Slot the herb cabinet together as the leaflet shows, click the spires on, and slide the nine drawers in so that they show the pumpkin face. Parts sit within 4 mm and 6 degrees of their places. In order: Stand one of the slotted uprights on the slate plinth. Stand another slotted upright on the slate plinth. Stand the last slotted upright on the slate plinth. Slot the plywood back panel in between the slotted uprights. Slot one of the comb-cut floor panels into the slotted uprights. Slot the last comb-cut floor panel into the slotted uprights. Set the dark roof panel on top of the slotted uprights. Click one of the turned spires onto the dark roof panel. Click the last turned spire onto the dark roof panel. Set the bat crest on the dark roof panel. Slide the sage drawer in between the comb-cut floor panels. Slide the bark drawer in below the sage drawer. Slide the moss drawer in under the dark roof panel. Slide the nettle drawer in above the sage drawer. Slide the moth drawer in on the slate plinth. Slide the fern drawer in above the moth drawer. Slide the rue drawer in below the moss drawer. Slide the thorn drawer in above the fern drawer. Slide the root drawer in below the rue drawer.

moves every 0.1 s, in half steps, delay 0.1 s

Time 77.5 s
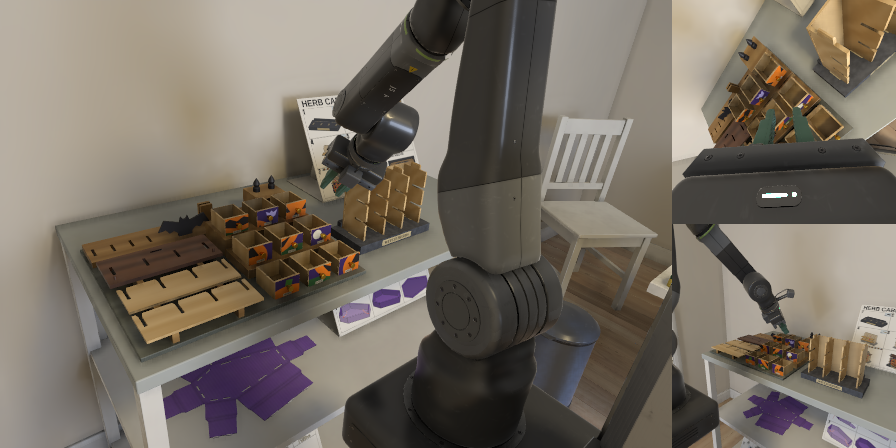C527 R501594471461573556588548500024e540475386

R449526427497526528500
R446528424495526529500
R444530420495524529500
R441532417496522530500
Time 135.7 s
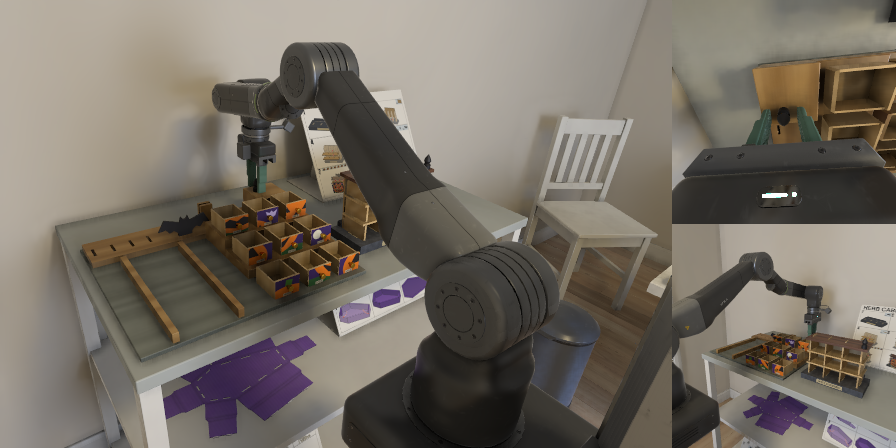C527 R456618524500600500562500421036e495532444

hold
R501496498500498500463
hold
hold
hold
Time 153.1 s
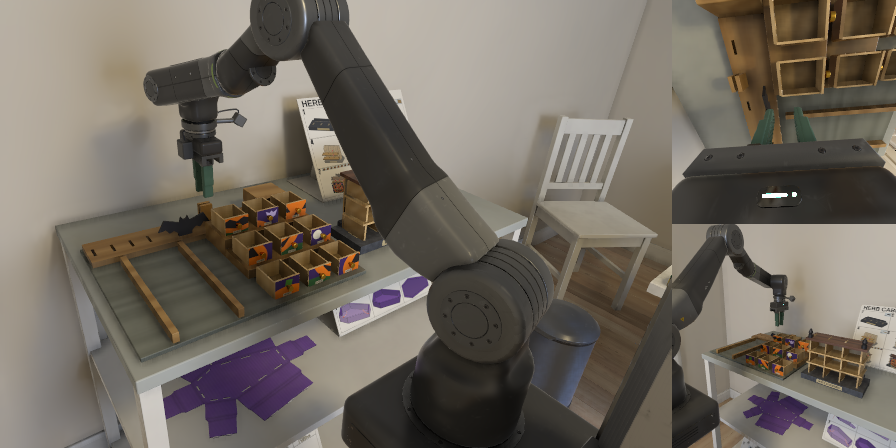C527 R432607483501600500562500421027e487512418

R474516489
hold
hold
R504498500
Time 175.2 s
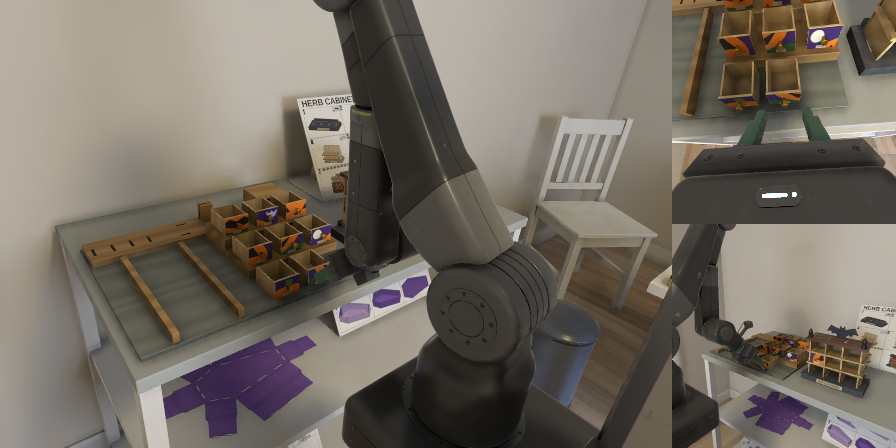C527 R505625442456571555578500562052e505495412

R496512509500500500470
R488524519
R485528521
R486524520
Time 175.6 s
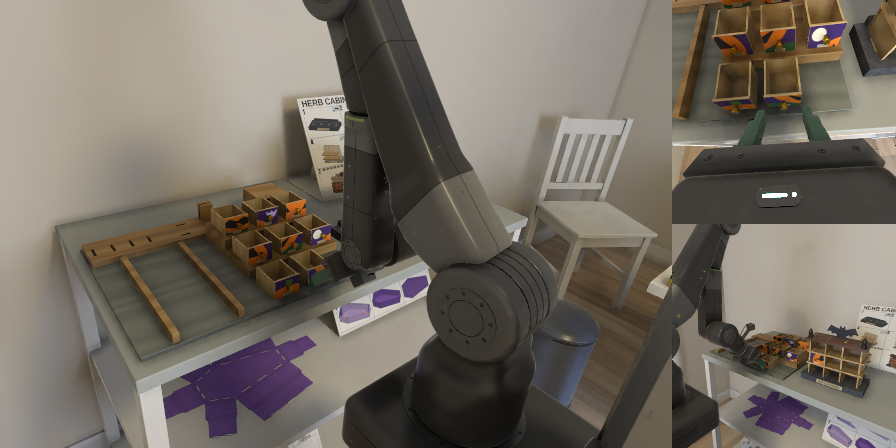C527 R503629445456571555578500562052e503498415

R491516513
R495508506
hold
hold
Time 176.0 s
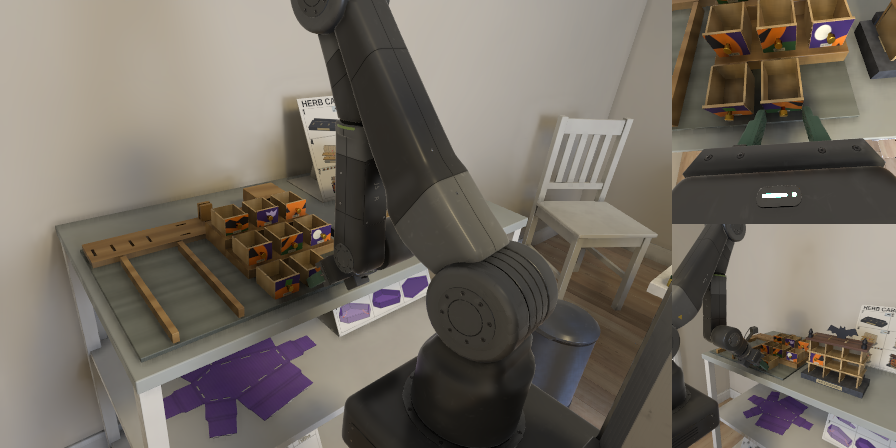C527 R501632447456571555578500562052e501501419

R503498499500500500460
R503498499500500500471
hold
hold
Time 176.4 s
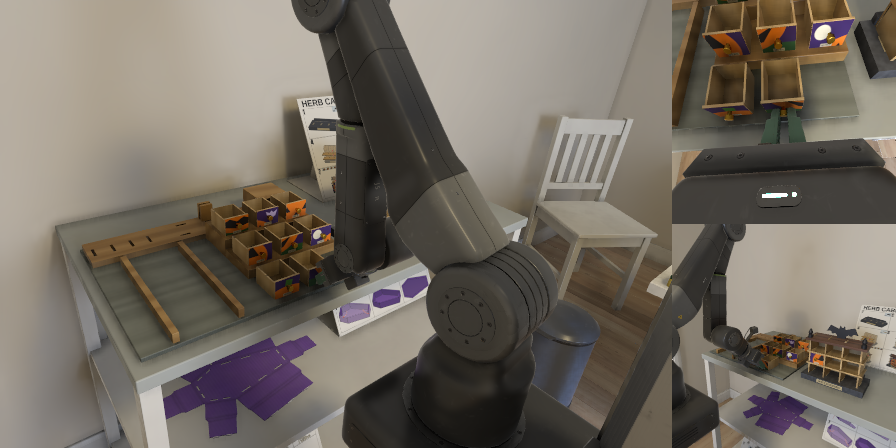C527 R501632447456571555578500562010e501501419

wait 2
R503488499
R506478501
R514480503
R525488508
R547496517
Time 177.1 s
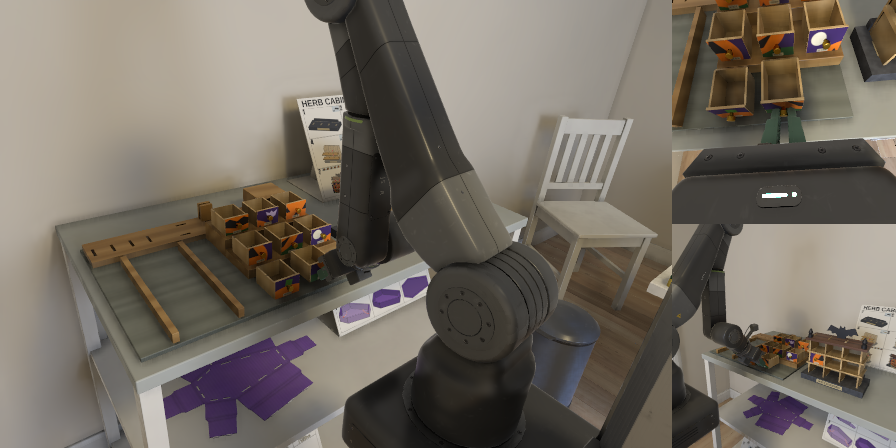C527 R502629448456571555578500562010e505498417

R570498526
R590500534
R600498541
R599498552
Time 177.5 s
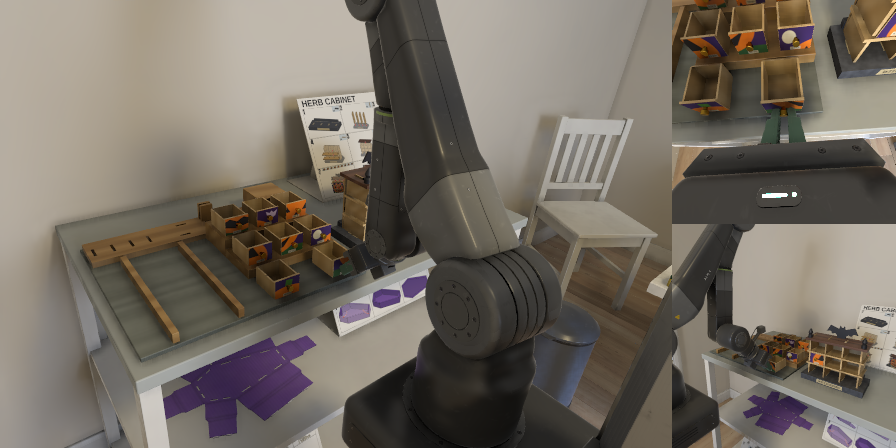C527 R516628453456571555578500562010e521497427

R595496561
R589494567
R584494569
R567494558
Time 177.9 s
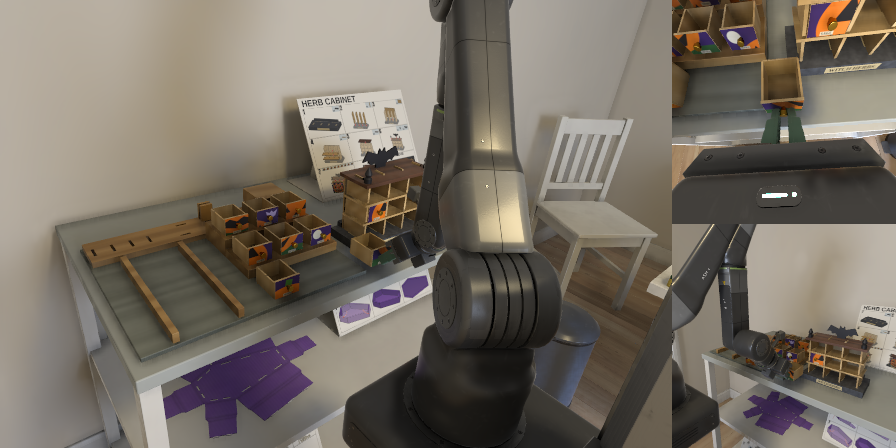C527 R536628466456571555578500562010e549496433

R548496542
R525496521
hold
hold
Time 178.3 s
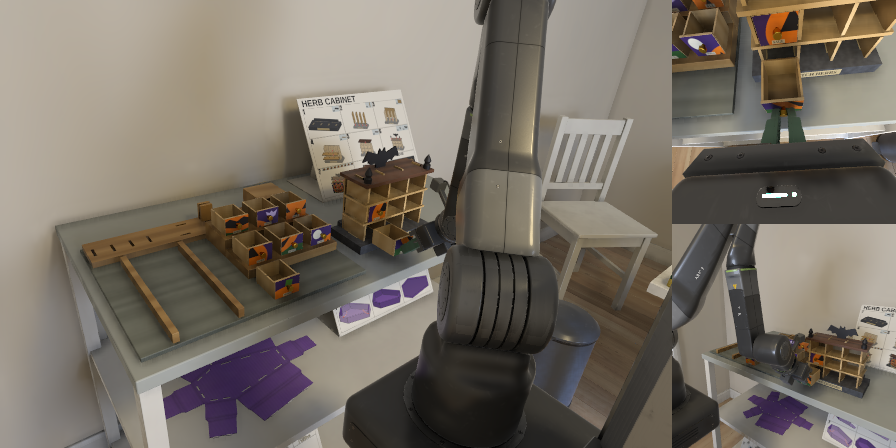C527 R548627476456571555578500562010e562496432

hold
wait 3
R497498496
hold
hold
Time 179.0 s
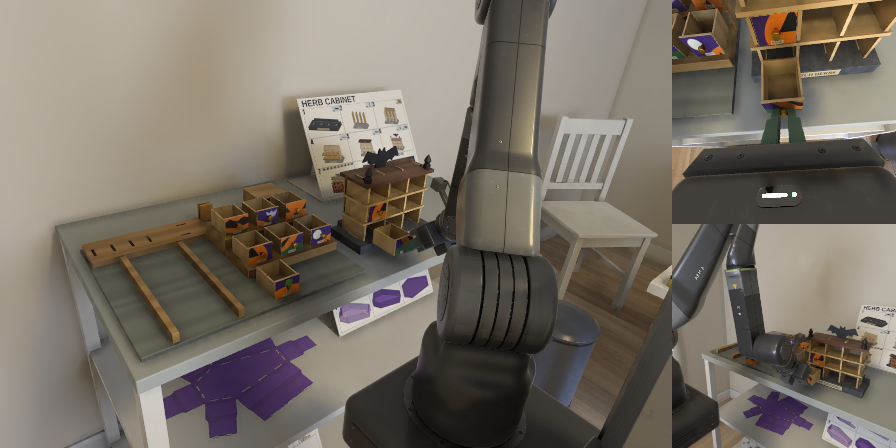C527 R547627476456571555578500562010e562496432

R498500499
hold
R494500504
R487502513
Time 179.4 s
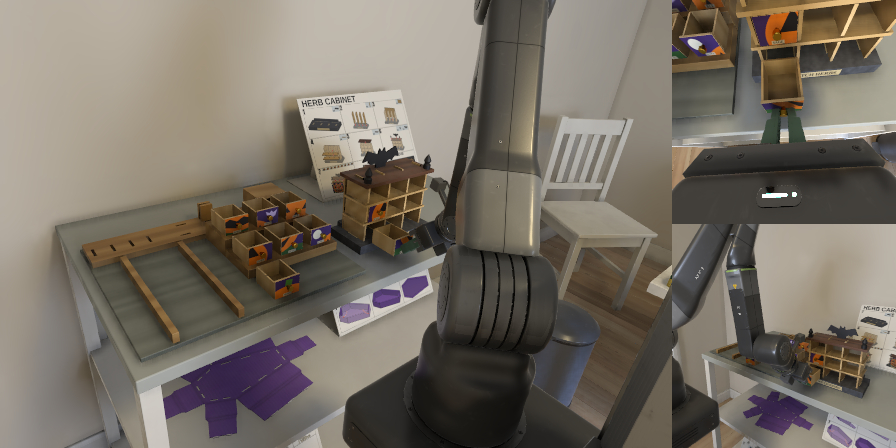C527 R547627476456571555578500562010e561496433

R480504521
R479502525
R474500529
R467500539
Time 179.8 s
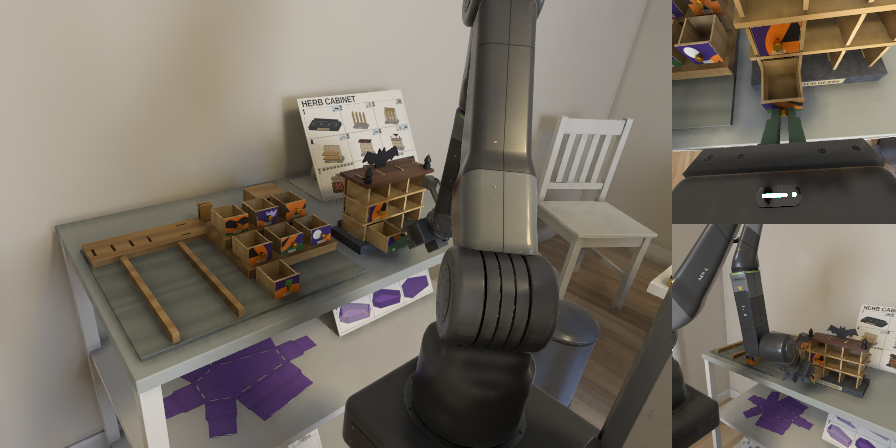C527 R543628481456571555578500562010e558497434

R462502544
R461500547
R466498541
R474498529
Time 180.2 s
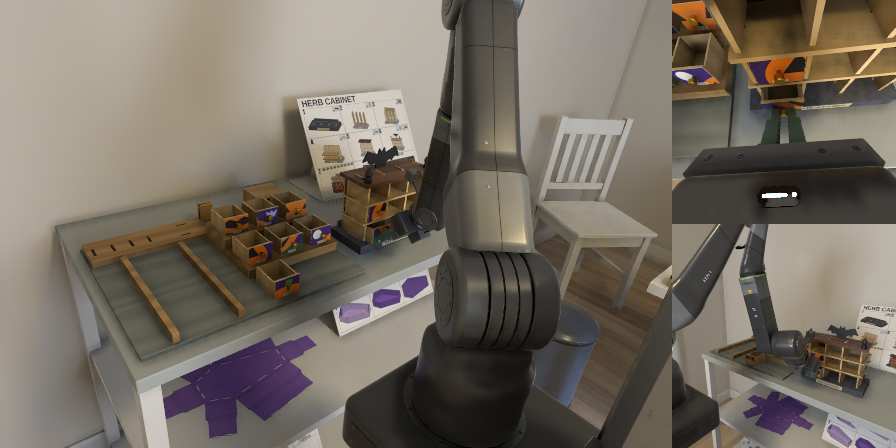C527 R535628491456571555578500562010e551499436

R483500516
R493498505
R498498499
hold
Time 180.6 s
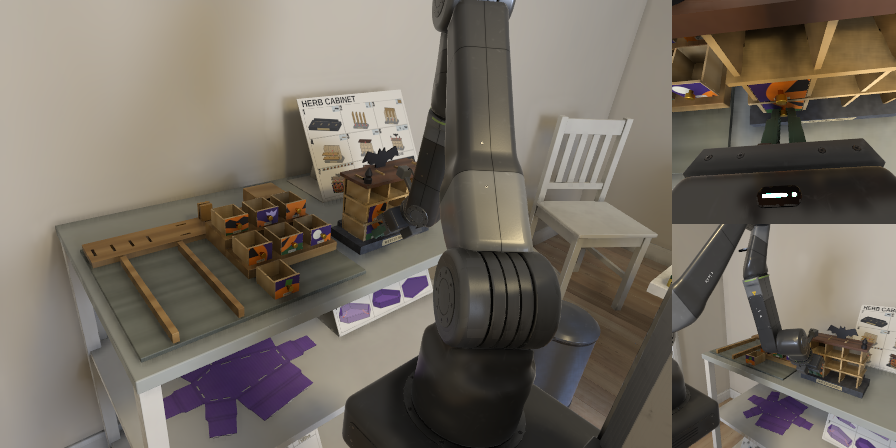C527 R532628494456571555578500562010e548500437

hold
hold
hold
R501498498
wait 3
R499498497501500498516
hold
hold
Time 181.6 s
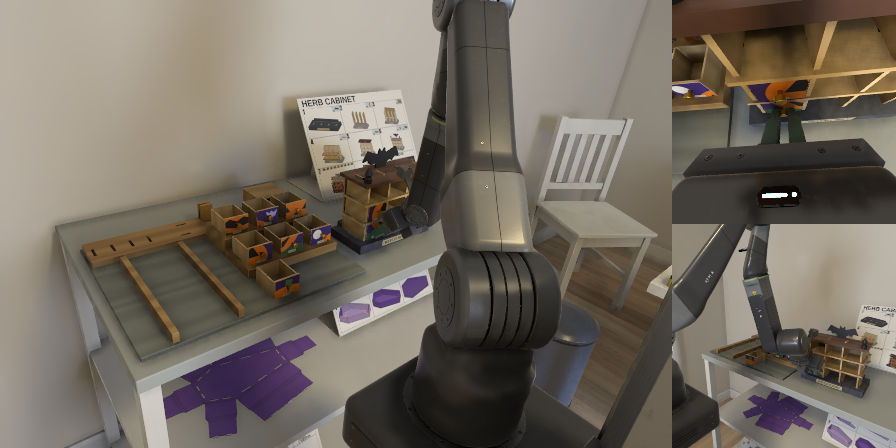C527 R533628494457571556578499562010e548500437

hold
hold
hold
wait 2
R509486487
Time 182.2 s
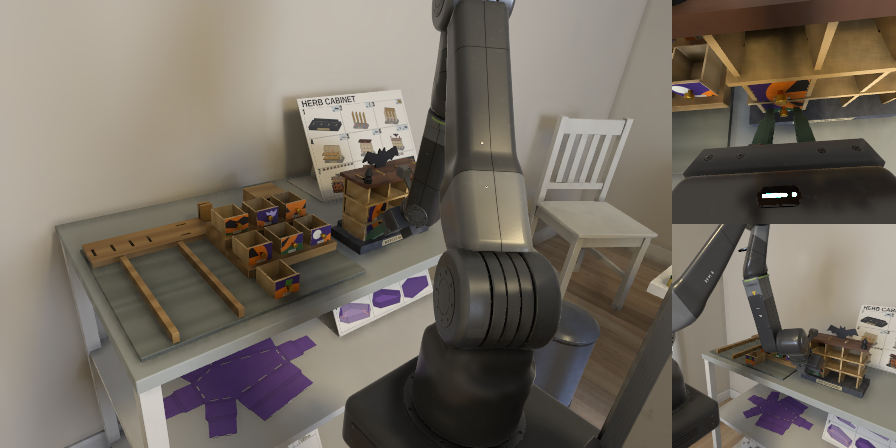C527 R533628494457571556578499562026e548500437

R514472476
R510472467
R497480465500500500526
R479490456
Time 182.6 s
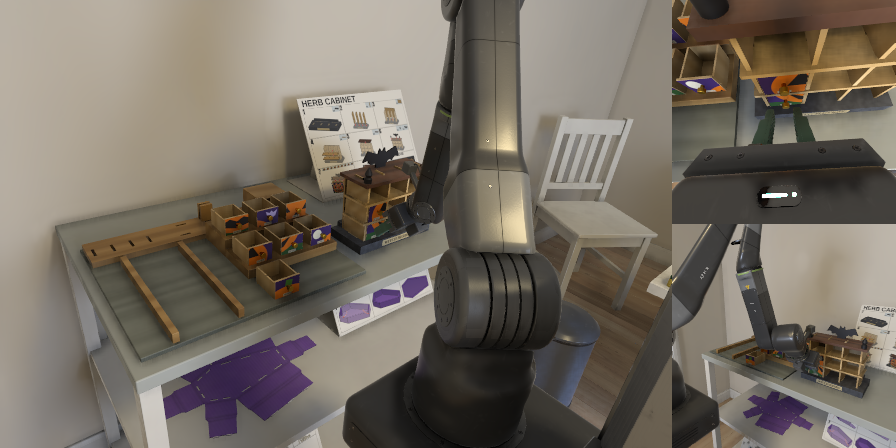C527 R535624489457571556579499562026e550496433

R464496446
R447500431
R436502419
R430502411
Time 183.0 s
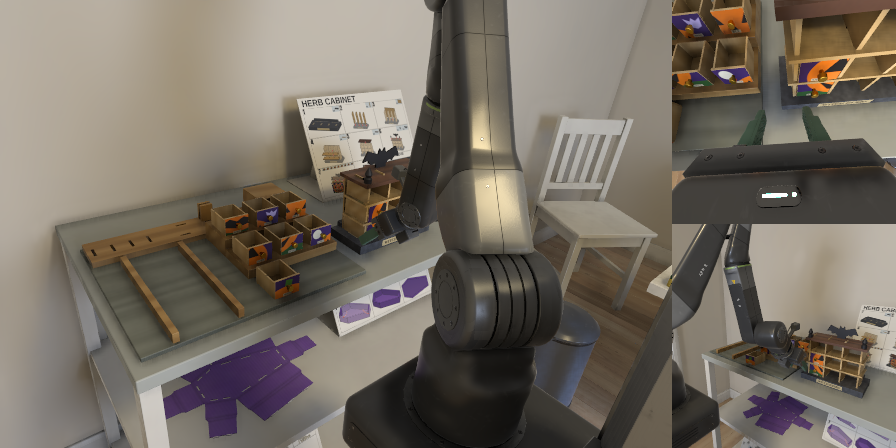C527 R528623479457571556579500562052e543493428

R431502410
R431502410
R433504410
R433502410
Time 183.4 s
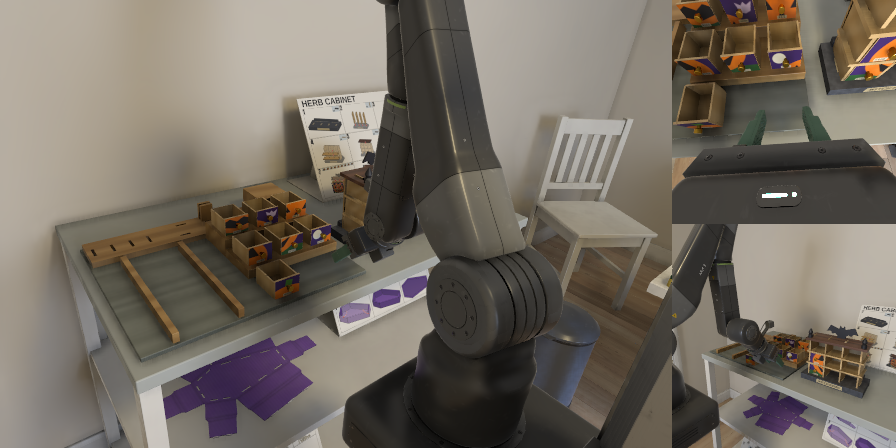C527 R511624458457571556579499562052e524492420

R432502412
R432502412
R435502416
R446502428
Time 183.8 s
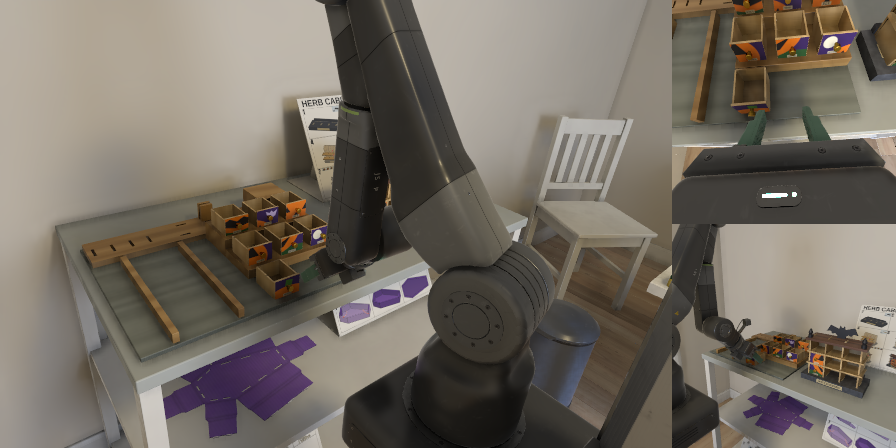C527 R497625439457571556579499562052e503492405

R460502446
R479502471499500502500
hold
hold
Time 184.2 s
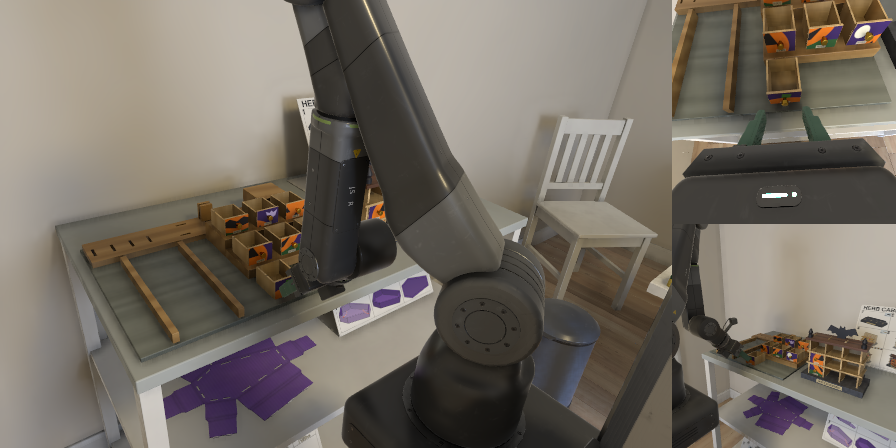C527 R489625430457571556579499562052e494493391

R502498501500500500500
hold
hold
hold
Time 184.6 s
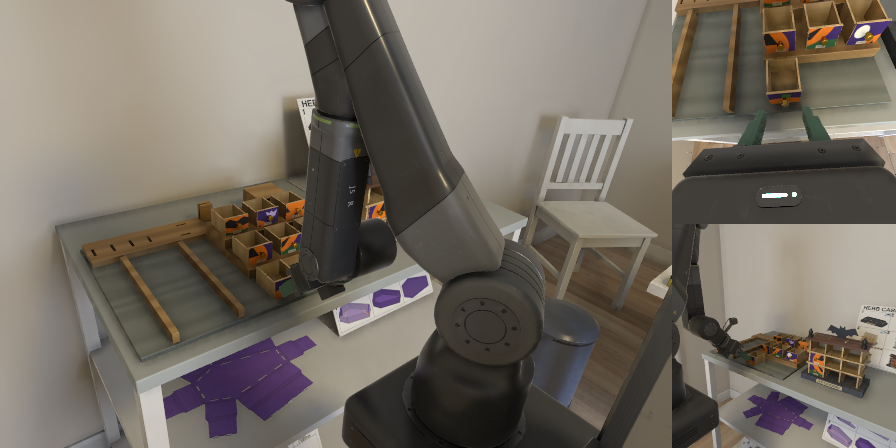C527 R489625430457571556579500562052e494493390

hold
R504500502
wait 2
R502500501
hold
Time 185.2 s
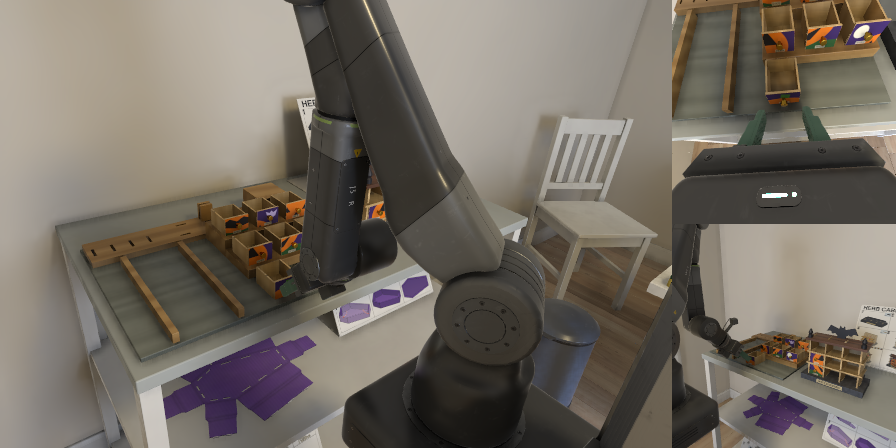C527 R490625430457571556579500562052e494493391

hold
R494512508500500500470
R487524518500498500500
R485528521
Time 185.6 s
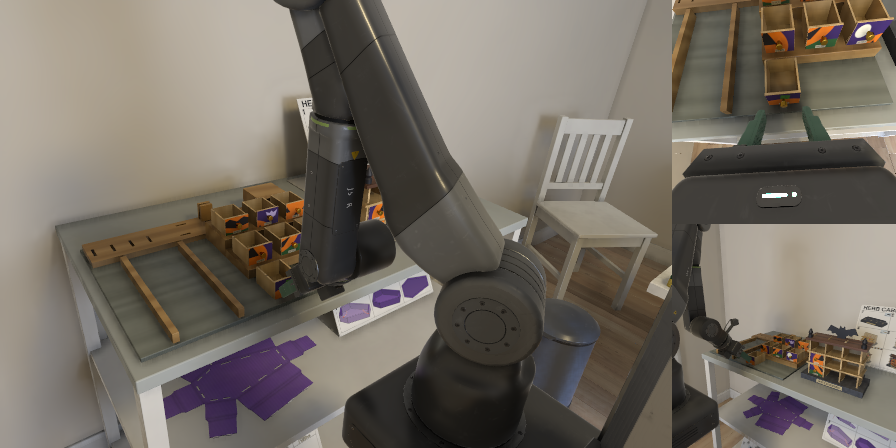C527 R489627431457571556579500562051e493494392

R487524521
R492516512
R497508505
R499502502
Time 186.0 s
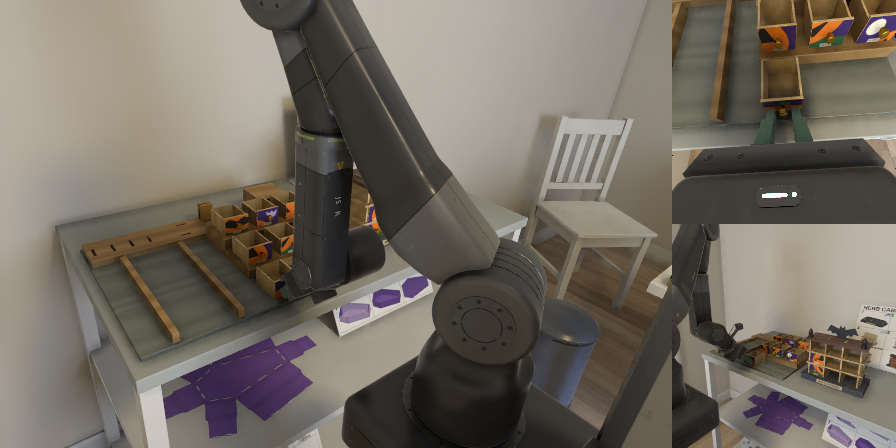C527 R486632435456571555578500562022e488500398

hold
hold
R503498499500498500478
hold
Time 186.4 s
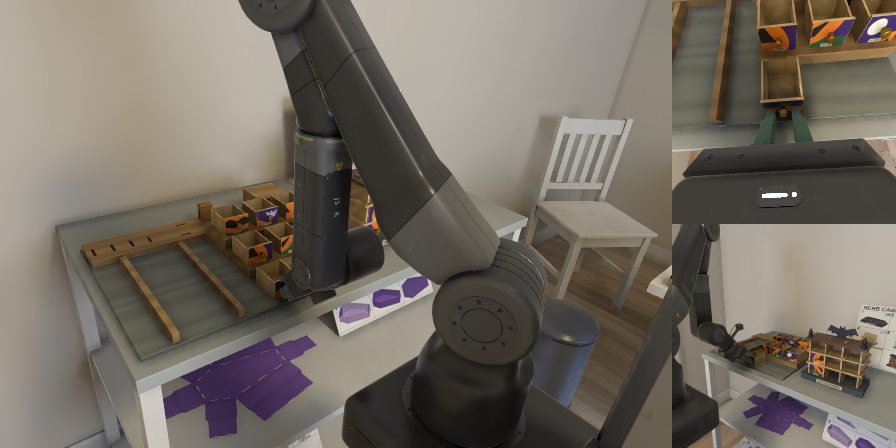C527 R486632435456571555578500562022e487500398

hold
hold
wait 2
R502488501
R505476503
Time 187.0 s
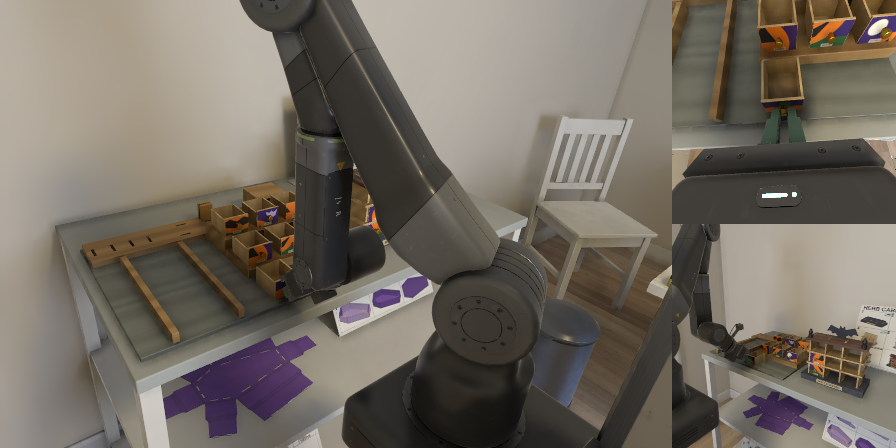C527 R486632435456571555578500563010e487500399

R517476506
R530482513
R547482526
R569478537
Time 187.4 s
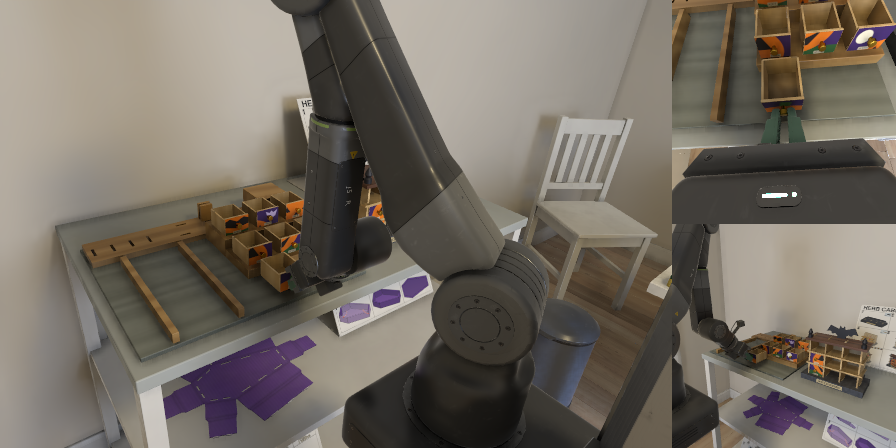C527 R489628437456571555578500563010e495495399

R587474546
R597470548
R600470550
R597470551502502501500
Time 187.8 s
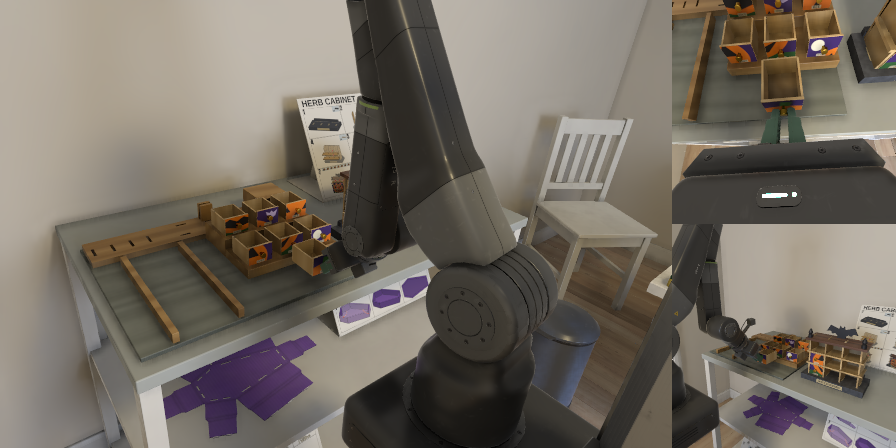C527 R506622446456571555577500563010e513490411

R596470555
R592468557
R589468563
R586466565
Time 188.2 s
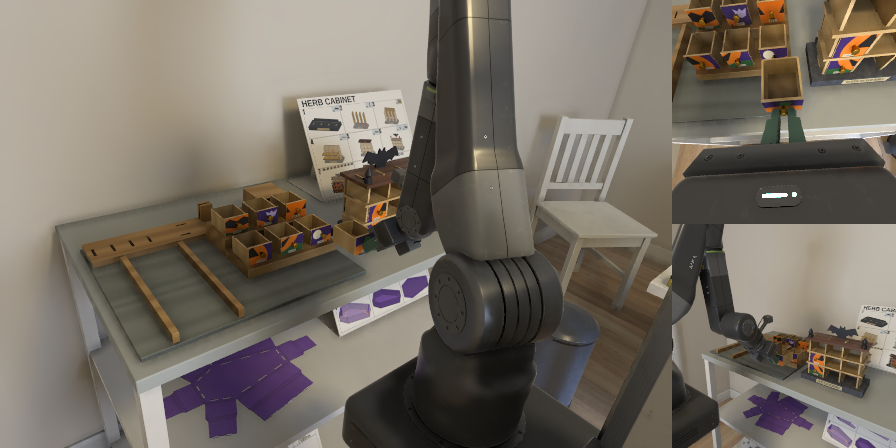C527 R524617456456571555578500563010e540485414

R584466569
R583466571
R581468570
R579468566
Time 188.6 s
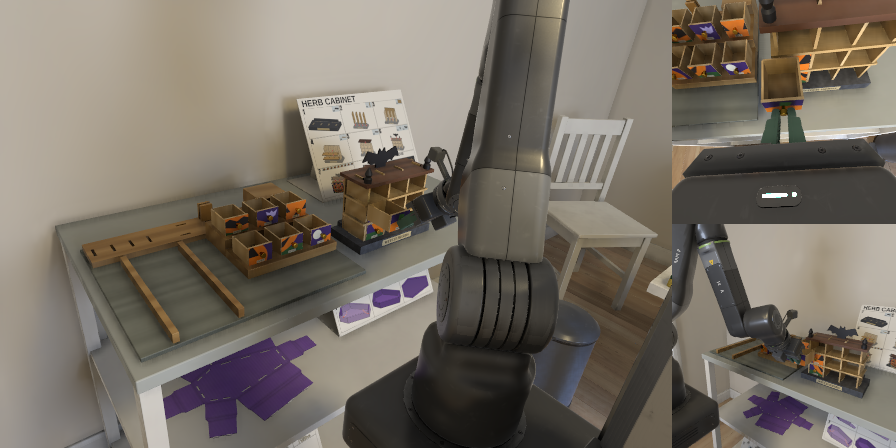C527 R545609473456571555578500562010e559483411

R565474553501500498500
R548480538
R523488521
hold
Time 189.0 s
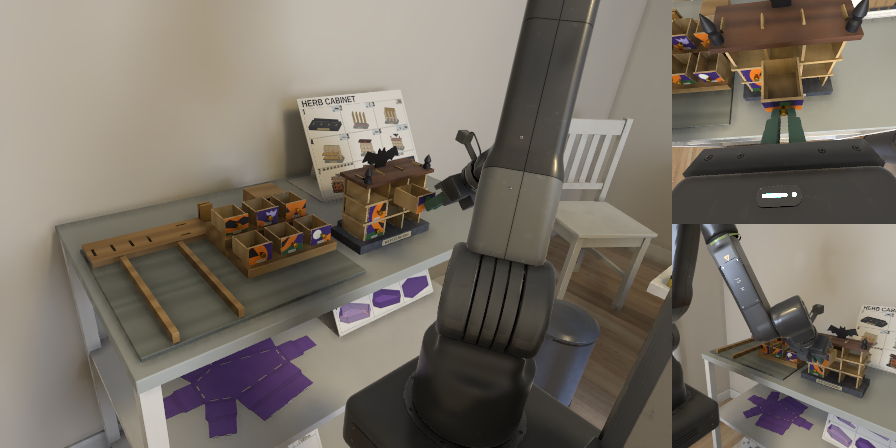C527 R559604484456571556578499562010e569484410

hold
hold
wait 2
R496498498
R495498497
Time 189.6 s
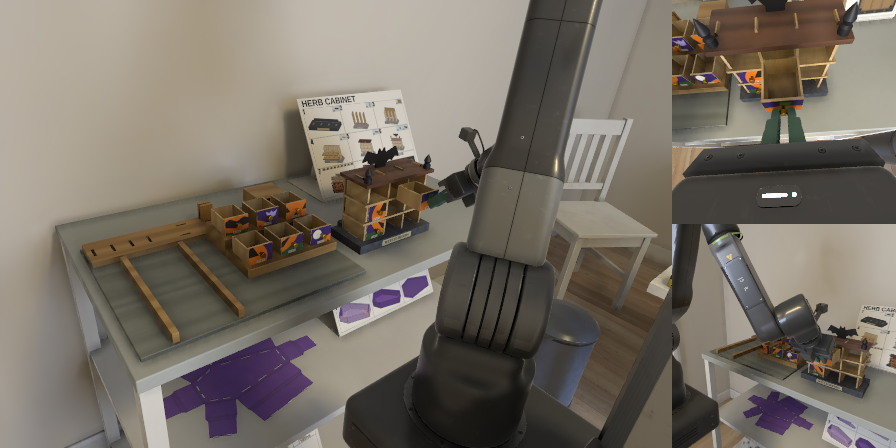C527 R560603485456571556578499562010e569484410

hold
hold
hold
R492502507499498502500
R485504517
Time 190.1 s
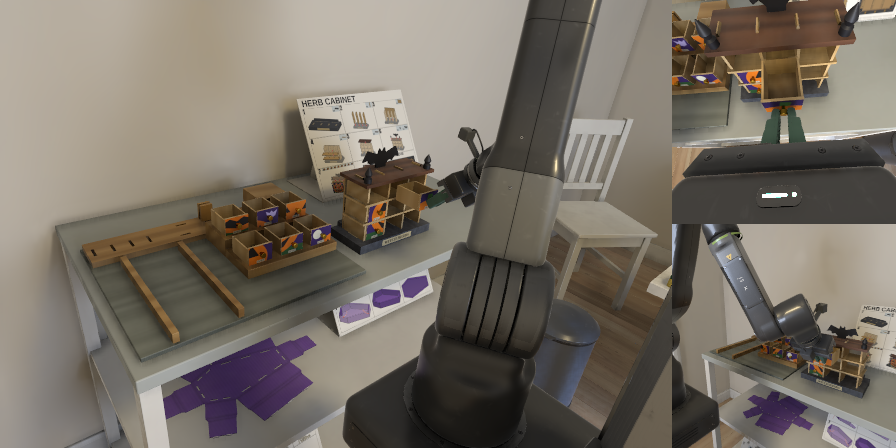C527 R559603485456571556578499562010e569484410

R479504523
R476500526
R470500534
R466500541
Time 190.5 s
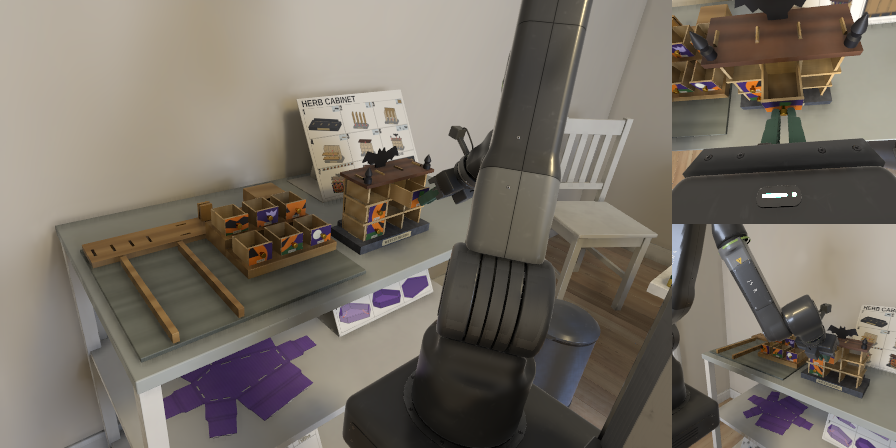C527 R555604491455571555578500563010e567485414

R461500547
R460500545
R469500536
R479500523
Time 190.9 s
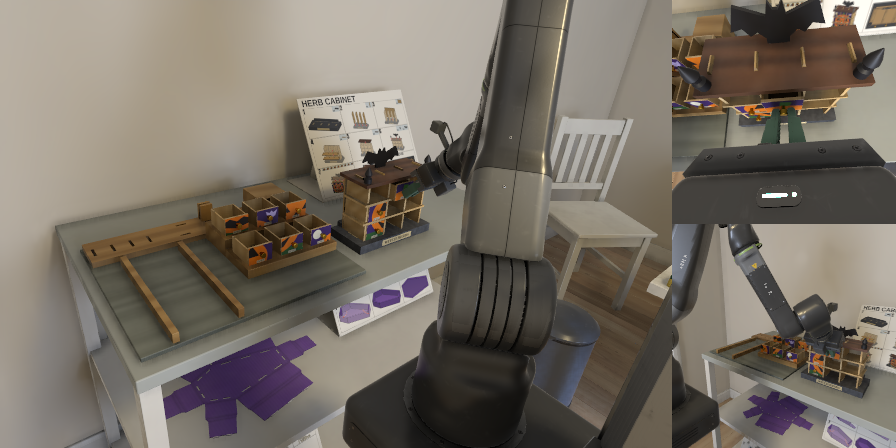C527 R547604501455571555578500563010e563487419

R488498510
hold
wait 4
R501498498
R502498496
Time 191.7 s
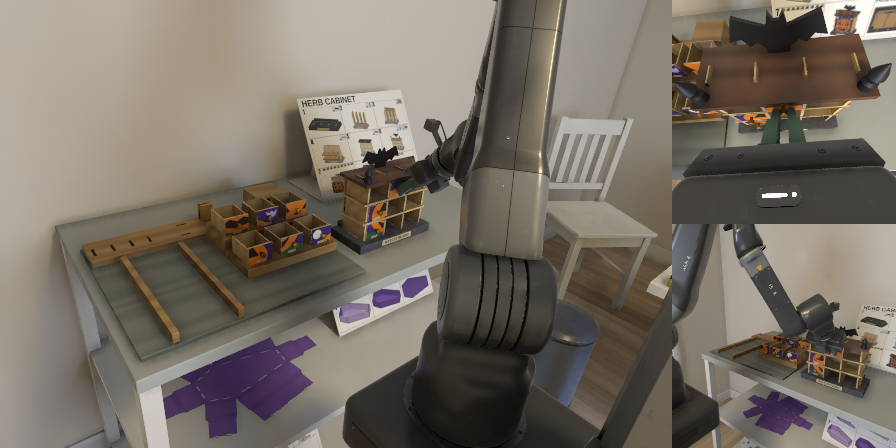C527 R545604503455571555578500563010e562488421

hold
R499498497
hold
R498498499500500500516
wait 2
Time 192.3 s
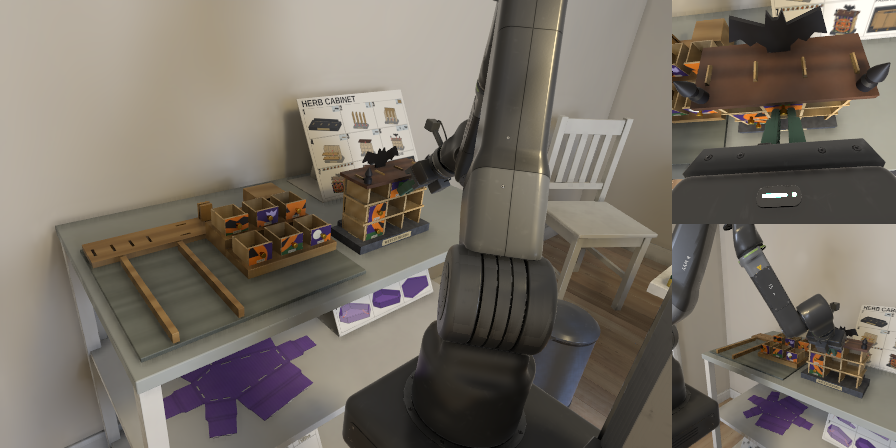C527 R545604503455571555578500563010e562488421

hold
hold
hold
hold
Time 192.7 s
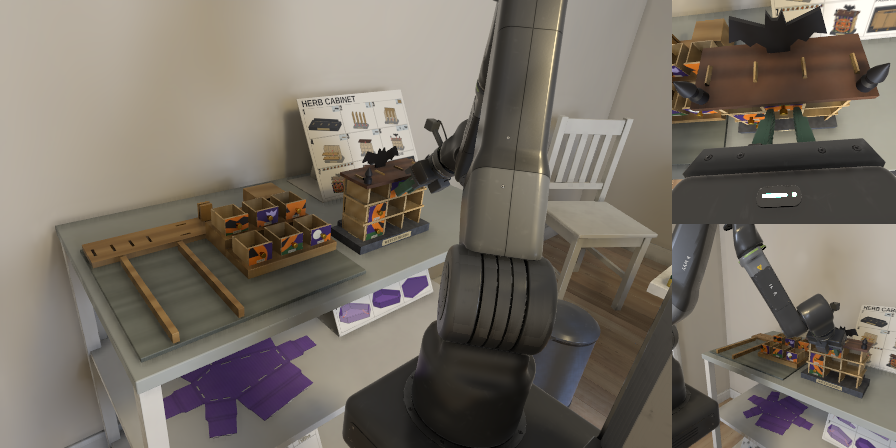C527 R545604503455571555578500563026e562488421

hold
R507486486
R514474476
R509474469
R496484469500500500526
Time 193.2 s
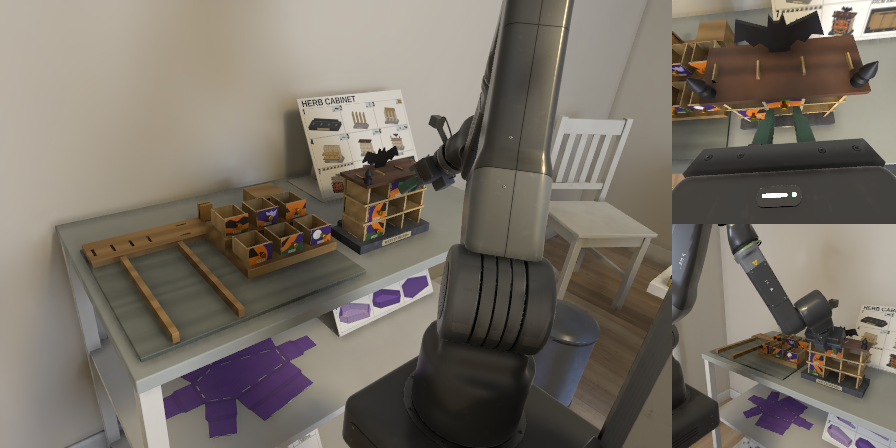C527 R547601500456571555578500563026e563486417

R479500467
R462510461
R442518446
R429524433
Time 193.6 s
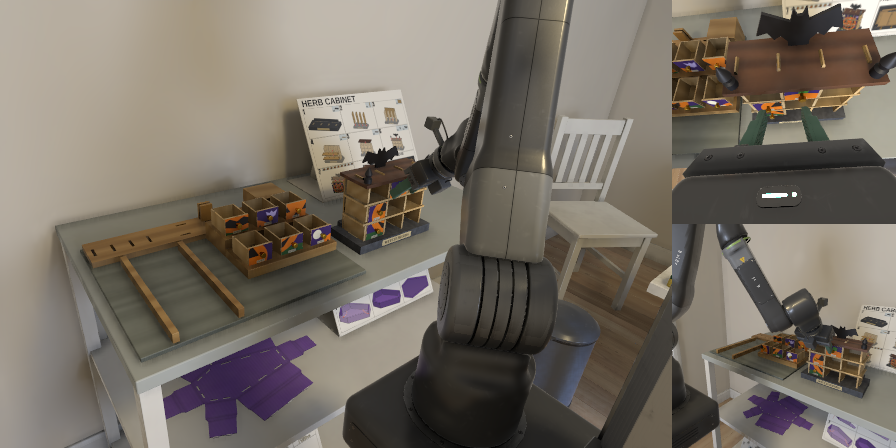C527 R542602493455571555578500563052e560484413

R422528427
R421528425500502500500
R420528427
R420532431
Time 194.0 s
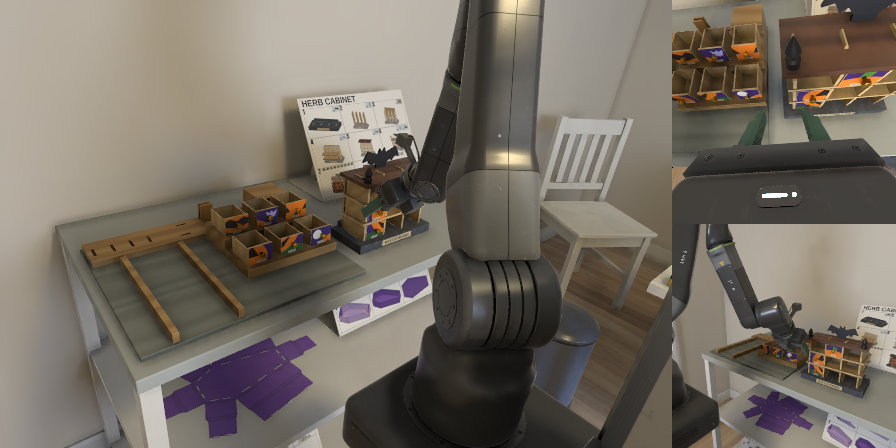C527 R525607477456571555578500562052e547482410

R419540457
R420546486
R435544514
R458534526
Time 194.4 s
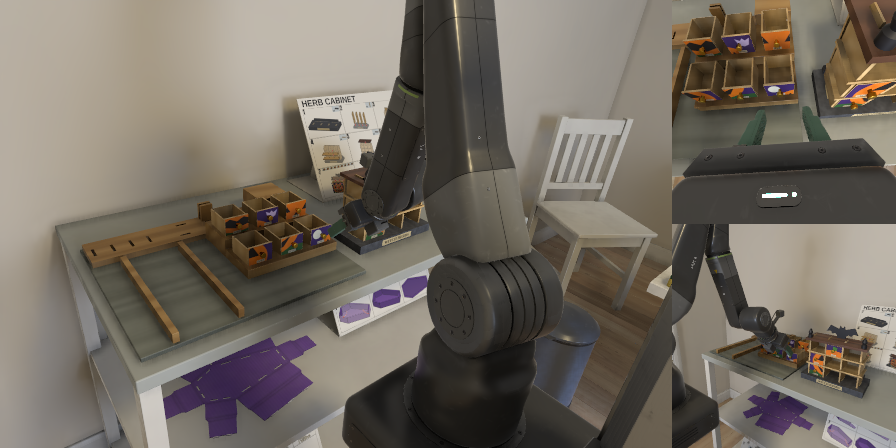C527 R508616470456571555578500562052e531486413

R481516520
hold
hold
hold
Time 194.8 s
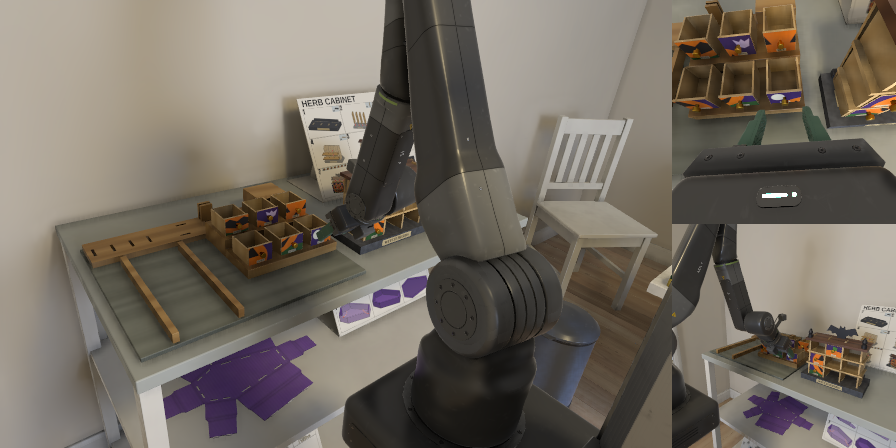C527 R504620474456571555578500562052e525490417

hold
R500500500
R497506505500500500470
R491516513500502500500
R486524520
